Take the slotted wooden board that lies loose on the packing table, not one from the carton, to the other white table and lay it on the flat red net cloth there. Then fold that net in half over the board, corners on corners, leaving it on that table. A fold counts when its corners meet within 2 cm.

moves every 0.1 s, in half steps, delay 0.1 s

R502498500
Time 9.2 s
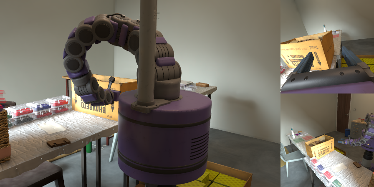C513 R471584638531506595595504469094e432531551

hold
R502502498496500499500
R500510498492500497500
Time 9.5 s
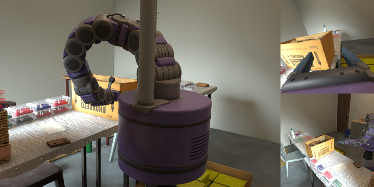C513 R471584638531506595595504469094e432531551

R498516498489502494500
R496524497481502493500
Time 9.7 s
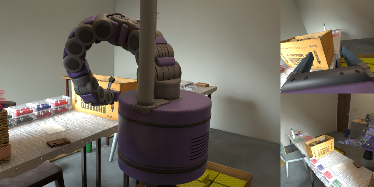C513 R471585638531509595595502469094e431531551

R493532495475500490500
R489540492471500490500e502484502
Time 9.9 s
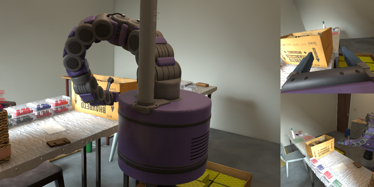C513 R470588638532514594595497468094e431529552

R481544489467498489500
R476548485461494487500
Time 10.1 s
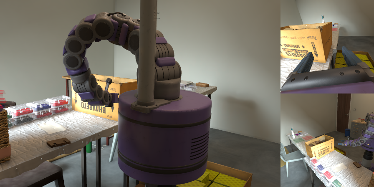C513 R469592637533522592594490468094e431528553

R469550479456488486500
R459554476452484485500e501470508
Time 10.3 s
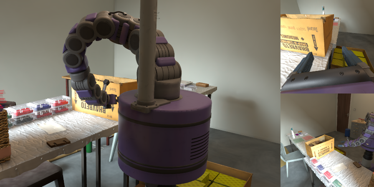C513 R466598635533533588594481472094e431526554

R452554469452480485500
R441552463449472487500
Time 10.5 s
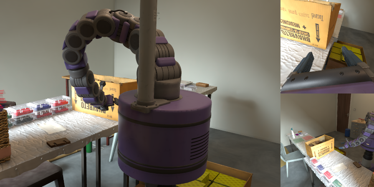C513 R461604633530546583594471482094e430522554

R431546460447464489500e505462511
R426538455449458489500e502464514
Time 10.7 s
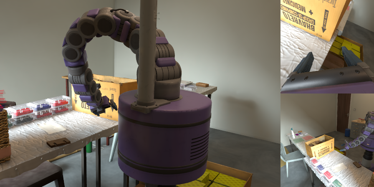C513 R455610629526560576593463497094e430519555

R424532451451452489500e504464515
R427528447451446489500e507468519
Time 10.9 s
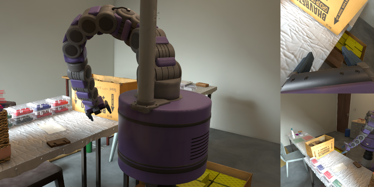C513 R446614624518572567590461519094e430515556

R433520446455442492500
R439512443458438494500
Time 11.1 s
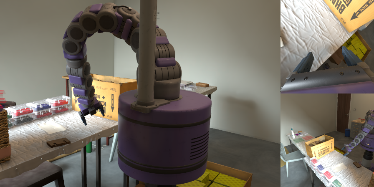C513 R438618619509582556582462543094e431512557

R446504442462436495500e511472522
R453500443466434497500e513476524
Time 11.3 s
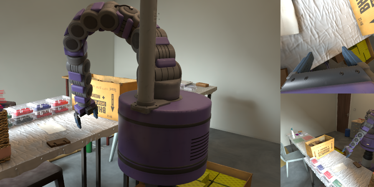C513 R431620612500590544568468566094e431509559

R461498444470432500500e514480526
R465492447473432502500e512482530
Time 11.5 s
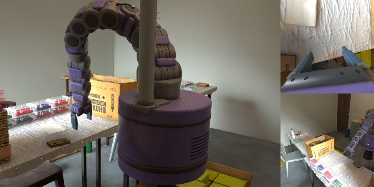C513 R425620606493595532549476584094e432506560

R469488447475434505500
R475484448477438509500e516486529
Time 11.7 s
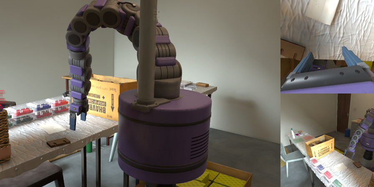C513 R421619600486597520526484595094e433504563

R479476451480440511500
R480478453484444512500
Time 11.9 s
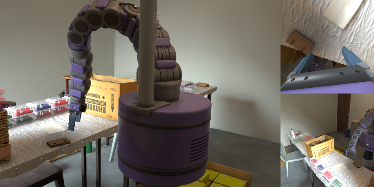C513 R418618595481598508503493600094e435503564

R486478458486448512500e510486528
R487476460488452514500
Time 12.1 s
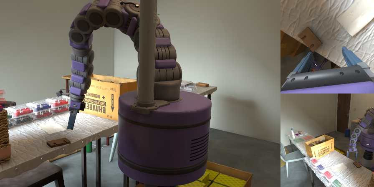C513 R415616589476597498481498598094e436502564

R491478464488458514500e508486529
R494478469492462513500
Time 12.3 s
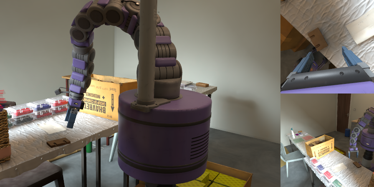C513 R413613585473596489463501593094e437499567

R494478485494470511500
R498480488495474509500
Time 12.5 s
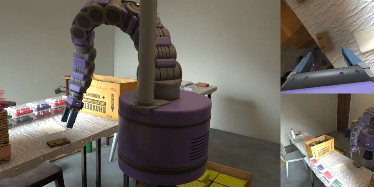C513 R412611580470594481450501587094e438498568

R499484482495480509500
R500488488497486508500
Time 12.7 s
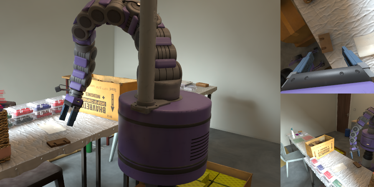C513 R412609579469592477441501581094e439498569

R501494494497492504500e501496518
hold
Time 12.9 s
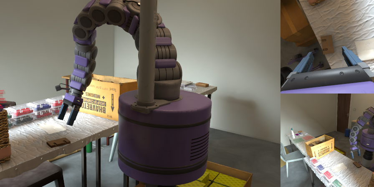C513 R411608578468591474437500577094e439498569

hold
R504496501
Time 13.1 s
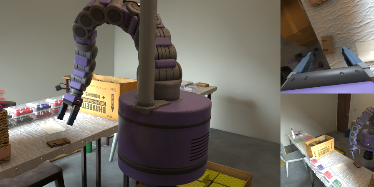C513 R411608577468591473436500576094e439497571

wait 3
R502496498
R504494499
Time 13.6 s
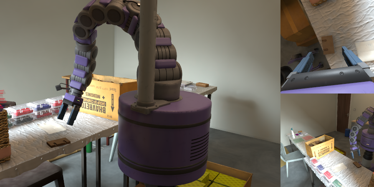C513 R411608578468591473436500577094e440497571

hold
hold
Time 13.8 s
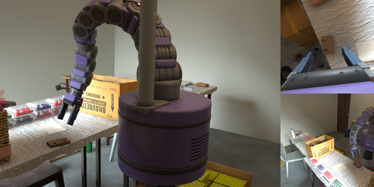C513 R411608577468591473436500577094e440497571

hold
R498508498500500500490
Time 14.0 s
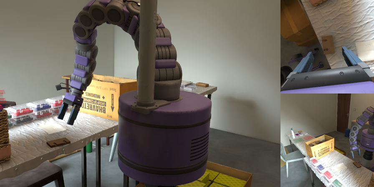C513 R412608577468591473436500577094e440497571

R497520495
R491536491500502500500
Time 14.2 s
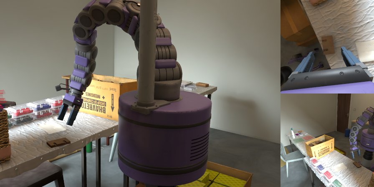C513 R411609577468591473436500577084e439497571

R486552486500504500500
R480564483500504500500
